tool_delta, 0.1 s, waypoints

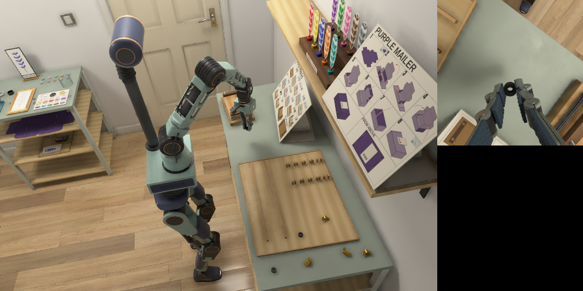R -2 1274 1291, 1 100 -1, -84 2 54, 19. Base. Camera 1399, -9 73 67, 99 12 0

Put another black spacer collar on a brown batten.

R426592486499499414489 B500500500
